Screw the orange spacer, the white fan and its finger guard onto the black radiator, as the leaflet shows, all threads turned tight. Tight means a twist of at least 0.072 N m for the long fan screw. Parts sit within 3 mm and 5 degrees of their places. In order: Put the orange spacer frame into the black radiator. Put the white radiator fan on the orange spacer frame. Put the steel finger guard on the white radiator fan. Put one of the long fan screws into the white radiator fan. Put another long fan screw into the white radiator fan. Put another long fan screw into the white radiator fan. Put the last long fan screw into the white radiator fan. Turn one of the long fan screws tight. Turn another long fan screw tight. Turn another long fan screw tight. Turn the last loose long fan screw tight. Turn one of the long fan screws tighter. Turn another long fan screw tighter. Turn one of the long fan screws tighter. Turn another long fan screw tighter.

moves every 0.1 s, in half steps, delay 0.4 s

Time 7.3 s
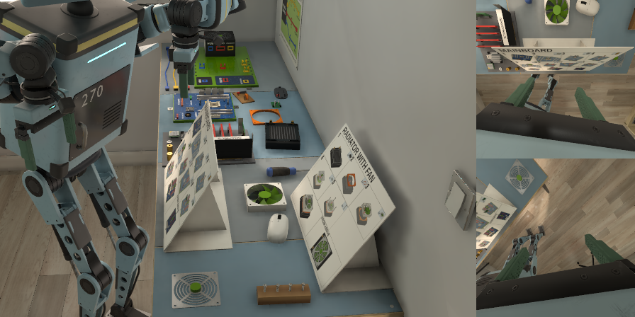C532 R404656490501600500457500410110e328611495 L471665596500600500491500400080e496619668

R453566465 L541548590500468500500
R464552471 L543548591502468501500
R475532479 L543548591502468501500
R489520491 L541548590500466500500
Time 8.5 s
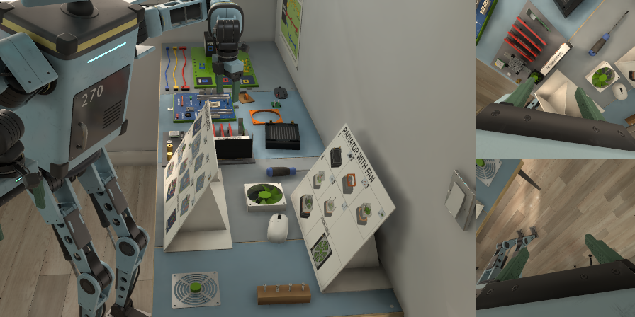C532 R389689478500600500457500410110e316620498 L497697656499600500560500420080e481642731

R552548534502500501500 L540548591500468500500
R538536526 L541548590500466500500
R526524515 L541548590501466498500
R514514508 L541550590501468498500
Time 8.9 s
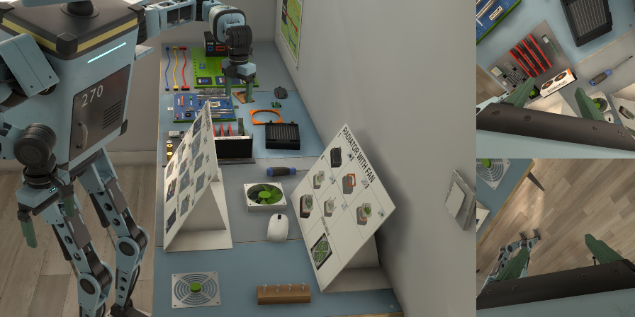C532 R403700486500600499457499410110e326634488 L506708675500600500578500437080e469646742

L541550590500468500500
R502500501 L541548590500468500500
L541548590501468498500
L541548590501468498500
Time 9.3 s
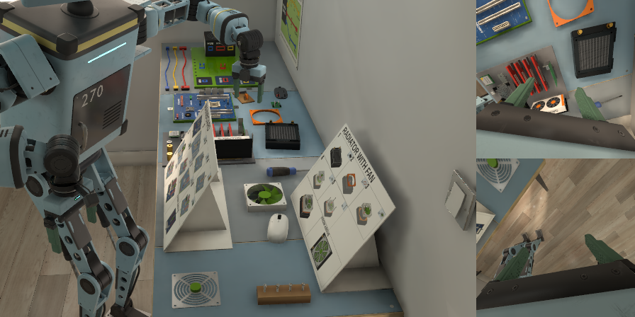C532 R412709492499600500457500410110e335650484 L515718696499600500591500459080e461647748

L542548588500468500500
L542548585500468500500
L538546579501470498500
L529540560501478498500
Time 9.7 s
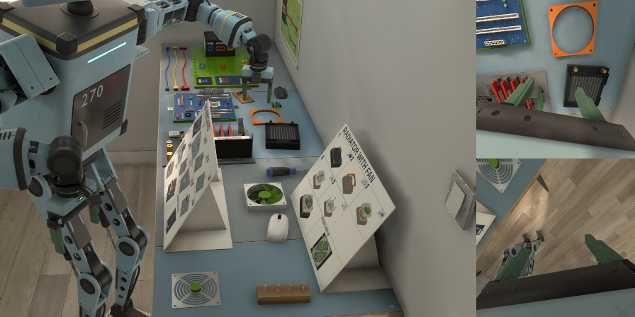C532 R412709492500600500457500410110e336651484 L523729716499600500598501482080e459648748

L515534531500488500500e523504483
L506522510
L504506500
hold
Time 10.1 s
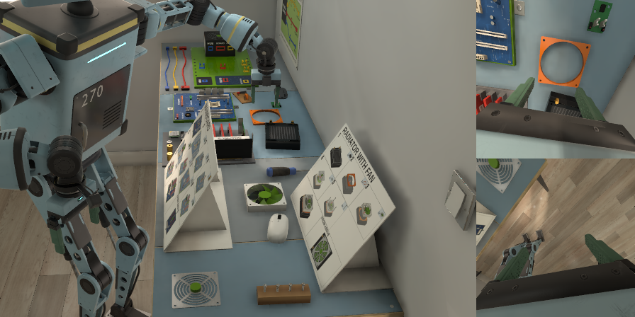C532 R413709492500600500457500410110e336651484 L532740735499600500600501506080e464651745

L500500500
hold
hold
hold
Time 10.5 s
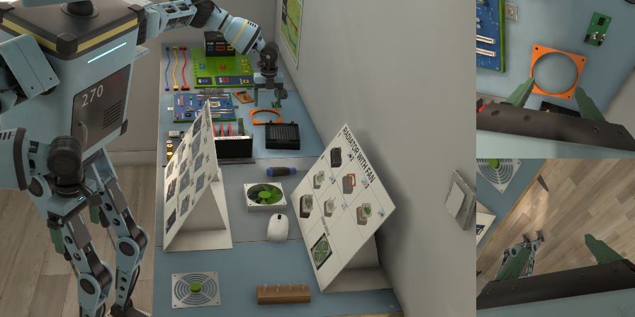C532 R413709492500600500457500410110e336651484 L534745739499600500599501512080e468652743

L498512499
L498528499501500498500
L499548502
L499558502
L500550500
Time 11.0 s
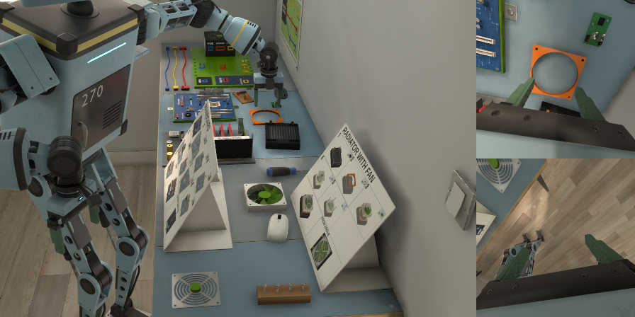C532 R412709492500600500457500410110e336651484 L534745739499600500599501511080e468652743

L500532500
L500514500
L500504500
hold
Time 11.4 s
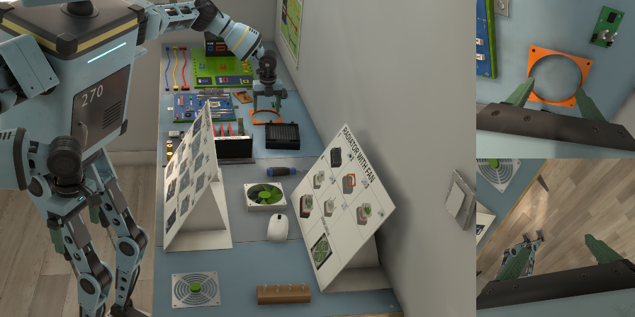C532 R412709492500600500457500410110e336651484 L534754739500600501599500511080e471655740

hold
hold
L500500500500500500517
hold
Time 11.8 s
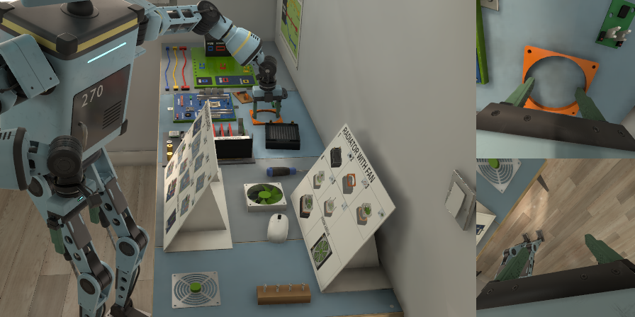C532 R412709492500600500457500410110e336651484 L534758739500600501599500511080e472657738

hold
hold
R497496498 L500494500
R490492494 L500480500
R477480487 L503458495
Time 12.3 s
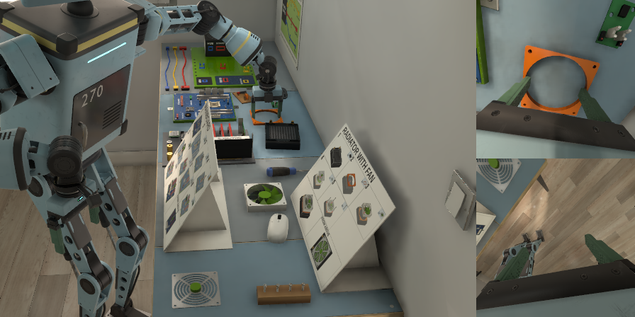C532 R412709492500600500457500410110e336651484 L534758739500600501599500511094e472657738

R464468478 L504434484500502500500
R453456469 L513428461500504500500
R443448463 L521442434500506500500
R437442460498500499500 L528460410500508500500
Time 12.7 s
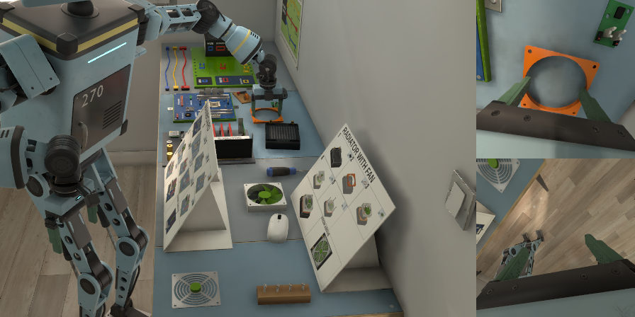C532 R411708491499600500457500410110e335649484 L534755739500600501599500511094e472656739

R437442460 L531474400500510500500
R441446462 L533482397500510500500
R447452468 L533484397500508500500e550496452
R459464475 L530496405499508502500e547498449
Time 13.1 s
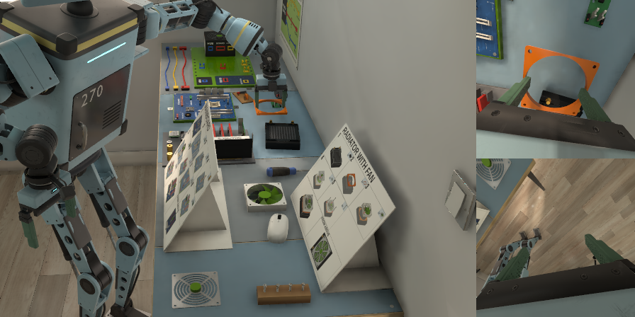C532 R400698484500600500457500410110e326632489 L537742728501600501600499508094e469652741

R473478483500500500500 L526518421500508500500
L516534447
R505504503 L506530476500502500500
R520518513 L502520497
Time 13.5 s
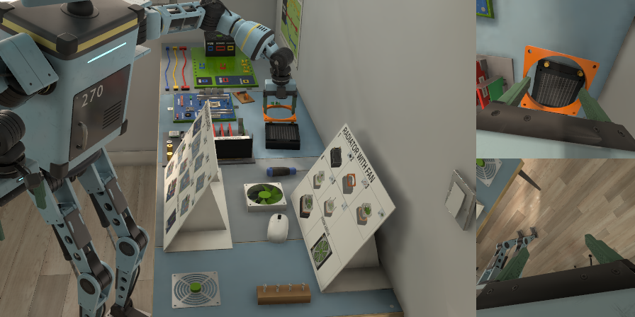C532 R388688478500600500457500410110e316617500 L544738709501600501600499502094e478651733

R536532522 L500512500
R548544529 L500506500
R558554535
R563558540
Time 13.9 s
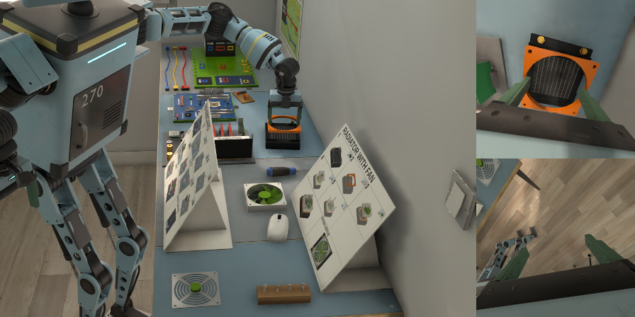C532 R386686476500600500457500410110e314616502 L548744697500600501600500498094e485654725

R564558541
R559554538
R550548533
R541536525502500501500
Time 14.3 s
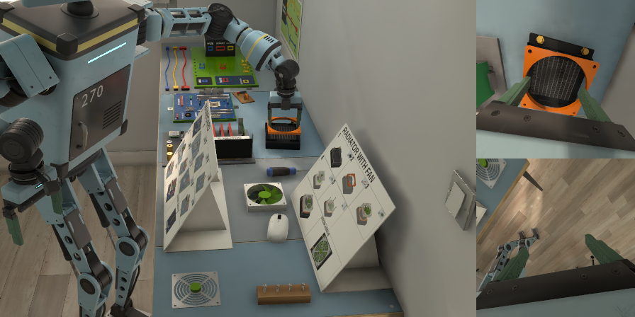C532 R397696483500600500457500410110e321623494 L548745697500600501600500498094e485655724

R528524516
R514512508
hold
R501502503
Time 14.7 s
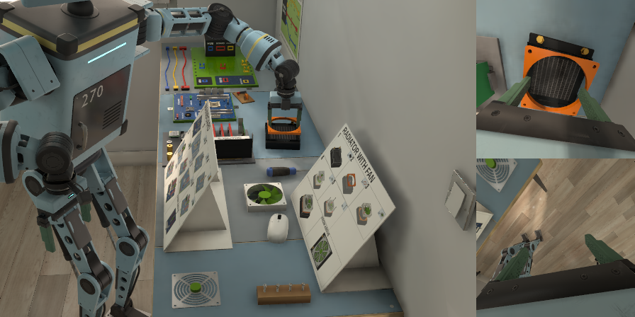C532 R409707491500600499457500410110e331643485 L548745697500600501600500498094e485655724

hold
R500500500
L500504500
L497510501
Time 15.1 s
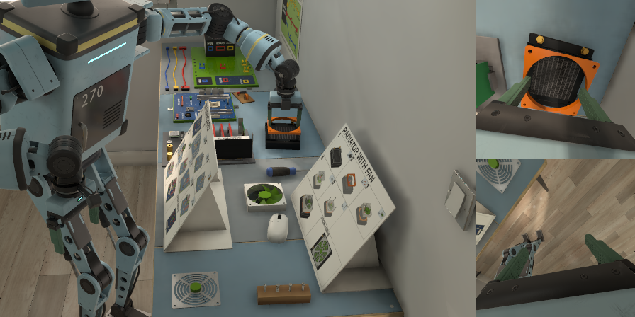C532 R412709492500600500457500410110e335652484 L548745697500600501600500498094e485655724

L496518500
L497526498498502499500
L497526498
L498520499
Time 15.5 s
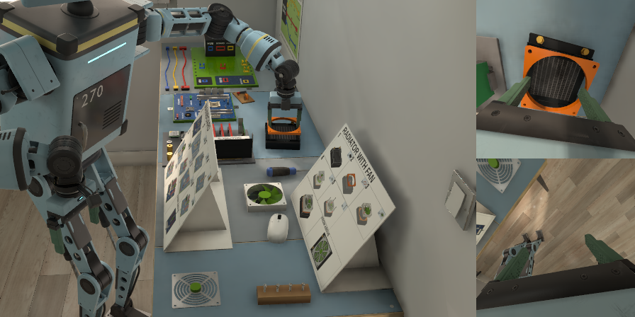C532 R412709492500600500457500410110e335652484 L548746697500600501600500498094e485655724

L500510500
L500504500
hold
hold
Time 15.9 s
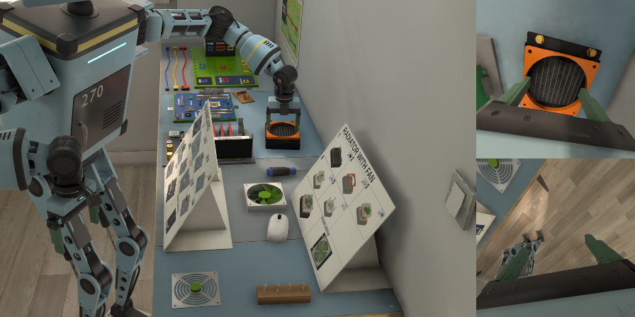C532 R412709492500600500457500410110e335652484 L547751697501600500600499497094e486657723

L500502500500500500490
L500502500500500500490
L500502500501500498490
hold
L500492500
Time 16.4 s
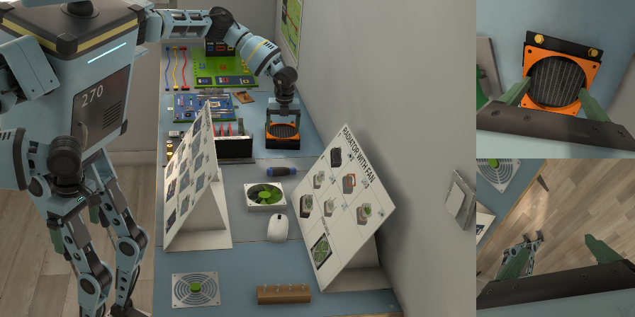C532 R412709492500600500457500410110e335652484 L547751697500600500600500497094e486657723

L500480500
L498468483
L492462452499498502500
L487470424499496502500
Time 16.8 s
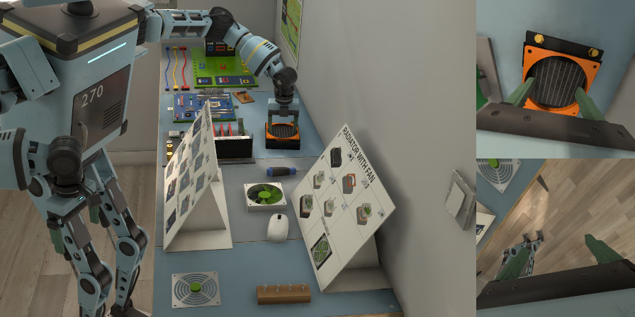C532 R412709492500600500457500410110e335652484 L547752697501600501600499497081e486657723

L486486403500496500500
L483496394500496500500e528496454
L482498393502494501500
L482498393500494500500
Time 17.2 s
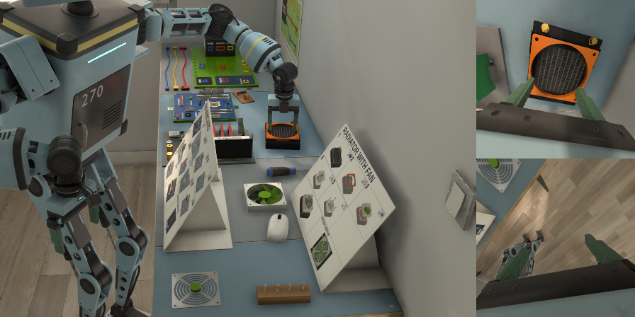C532 R412709492500600500457500410110e335652484 L546745690501600500600499498081e486655724

L477502393499496502500
L479500394499496502500
L479500394500496500500
L476500395
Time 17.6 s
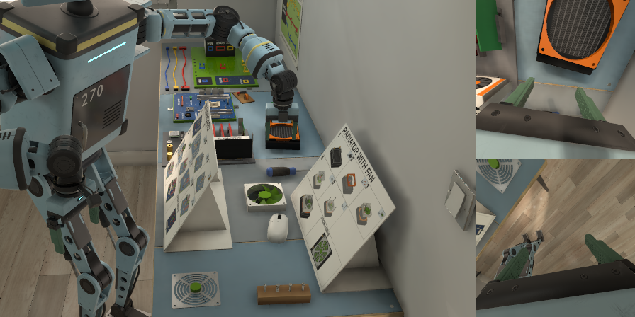C532 R412709492500600500457500410110e335652484 L543744667501600501600499502081e491654715

L475500394500498500500e520502424
L476500395500496500500e515502419
L476500395500496500500e512506417
L475500394499496502500
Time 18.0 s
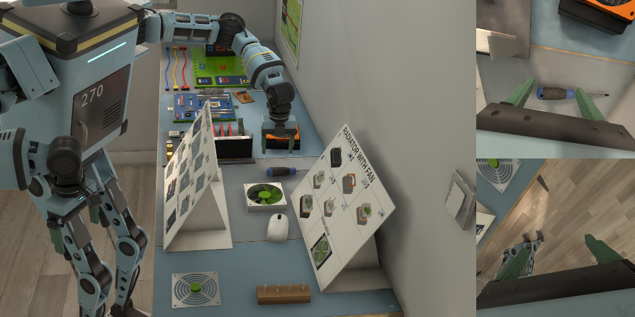C532 R412709492500600500457500410110e335652484 L538744644500600501600499505081e496656701

L475500394499496502500
L479498399
L478502408500498500500
L482506430500498500500
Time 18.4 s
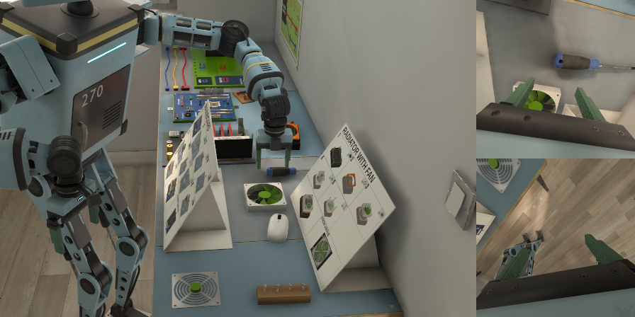C532 R412709492500600500457500410110e335652484 L533744620500600501600500507081e500657684

L490514460
L497516485
hold
hold
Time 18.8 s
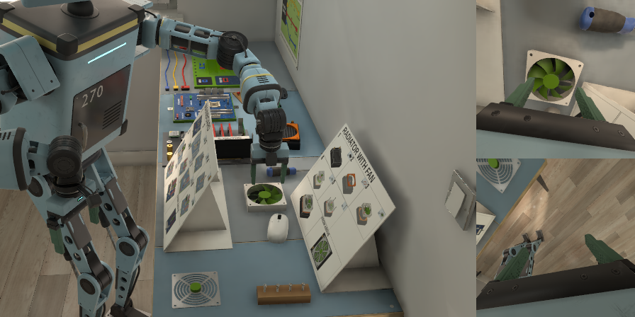C532 R412709492500600500457500410110e335652484 L528744599500600501600500509081e499660665

L500500500
hold
hold
L500506504
L500512509
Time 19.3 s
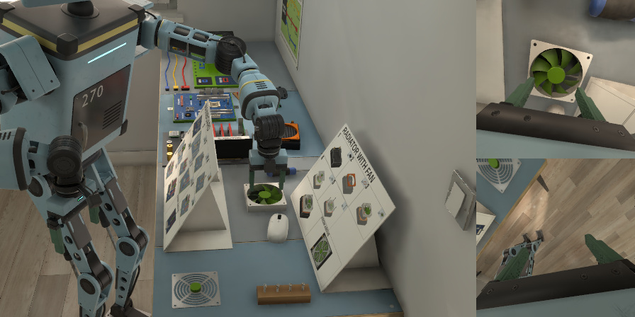C532 R412709492500600500457500410110e335652484 L528746596500600501600500510081e498662659

L498524512
L498532512
L498528508
L501518503
hold
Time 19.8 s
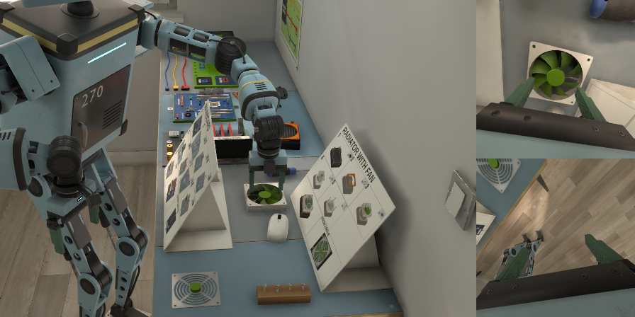C532 R412709492500600500457500410110e335652484 L528748597500600501600500510081e498663660

L500504500
hold
hold
hold
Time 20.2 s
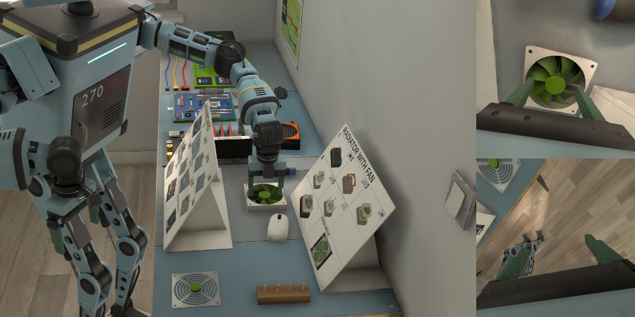C532 R412709492500600500457500410110e335652484 L527754598500600501600500510081e497666660

L500500500500500500517
hold
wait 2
L500498500
L500488500
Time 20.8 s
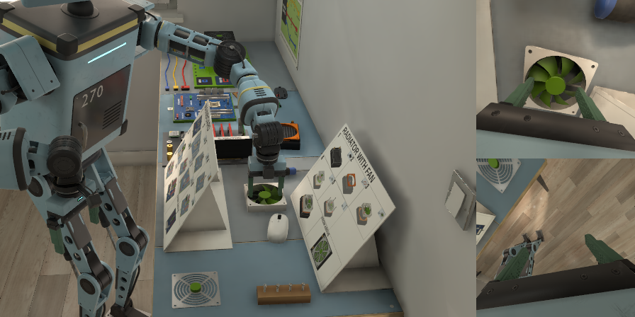C532 R412709492500600500457500410110e335652484 L527754598500600501600500510089e497666660

L501472503
R500500500 L504448509
L508432523500502500500
L519440552500506500500
L528462580500508500500e510466572
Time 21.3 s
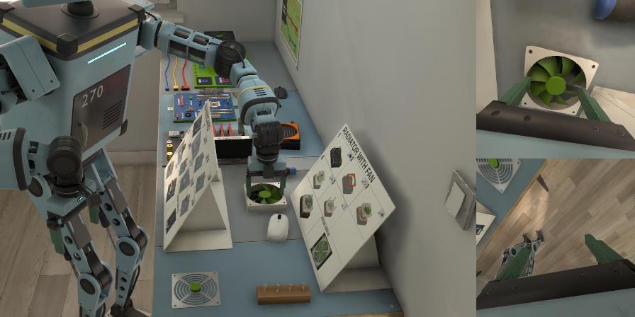C532 R412709492500600500457500410110e335652484 L527753598500600501600500510094e497665661

L534484595500508500500
L535494597500508500500
L533500601502510501500
L536498600500510500500
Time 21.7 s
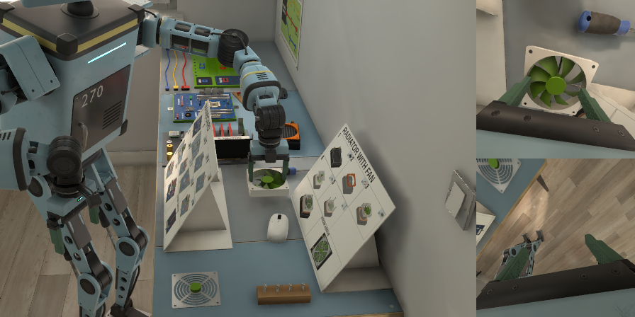C532 R412709492500600500457500410110e335652484 L529742602500600501600500508093e500658669

L533498601500508500500
L527500602500506500500
L521500601500504500500
L513500604
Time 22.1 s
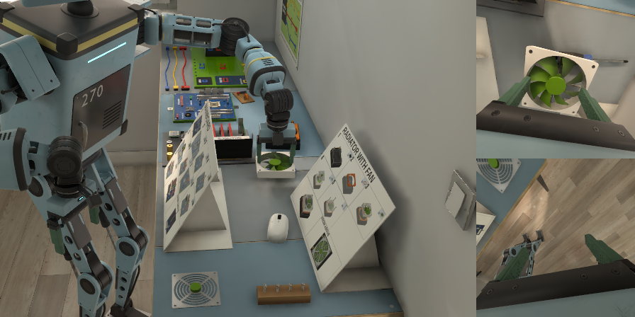C532 R412709492500600500457500410110e335652484 L536739626500600501600500501094e500655686

L506498604502502501500e475488569
L499498605e471486568
L496500605500498500500e466490568
L496500605
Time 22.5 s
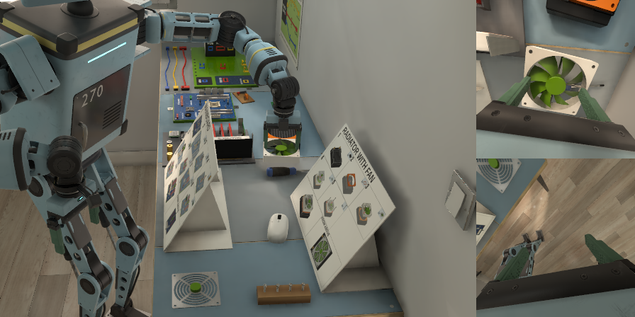C532 R412709492500600500457500410110e335652484 L542738648500600501600500496094e497654702

L496500605
L497500604
L496500597501498498500
L497504583
